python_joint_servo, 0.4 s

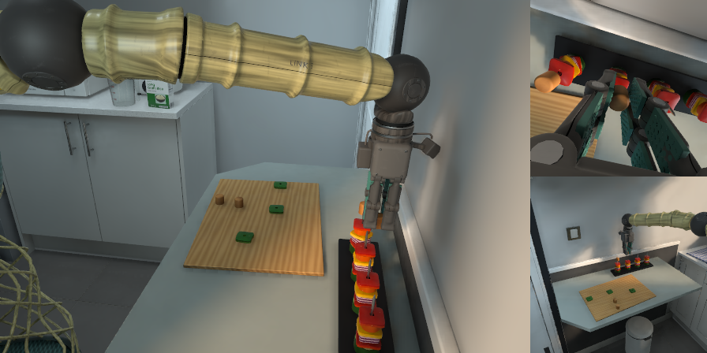R joints 112 34 42 47 -52 -79 24, 970 -501 152, -1 1 -100, -37 -93 -1, 18. Torso joints 686. Camera 637 -1072 525, 20 88 -43, 98 -22 1
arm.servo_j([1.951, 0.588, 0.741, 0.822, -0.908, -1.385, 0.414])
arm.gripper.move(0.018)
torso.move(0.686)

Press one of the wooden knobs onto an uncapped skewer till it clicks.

arm.servo_j([1.980, 0.612, 0.726, 0.897, -0.917, -1.359, 0.448])
arm.gripper.move(0.010)
